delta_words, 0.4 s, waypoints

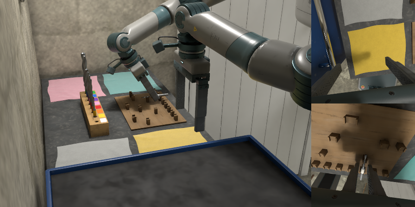R -8 548 1289, 48 87 15, -29 0 96, 24. L 87 423 862, 0 100 0, -29 0 96, 128. Camera 1378, 0 41 91, 100 1 0

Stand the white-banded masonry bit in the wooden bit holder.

R right 1 close 24 L right 0
